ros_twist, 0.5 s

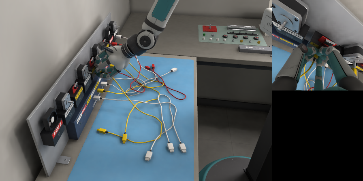R 756 -186 148, 74 -26 -63, -52 -80 -29, 9, tips 0 -11 143, 5 -2 141, 7 9 144, -4 15 145, -13 -9 145. Camera 723 708 688, -10 -80 -59, -99 14 -1

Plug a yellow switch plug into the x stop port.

twist: {linear: {x: -0.007, y: 0.004, z: 0.004}, angular: {x: -0.16, y: -0.47, z: 0.00}}
gripper: {position: 0.000}
thumb: {thumb_x: 0.000, thumb_y: -0.008, thumb_z: 0.003}
index: {index_x: 0.007, index_y: -0.003, index_z: 0.004}
middle: {middle_x: 0.010, middle_y: 0.013, middle_z: 0.008}
ring: {ring_x: -0.002, ring_y: 0.022, ring_z: 0.011}
little: {little_x: -0.017, little_y: -0.018, little_z: 0.012}
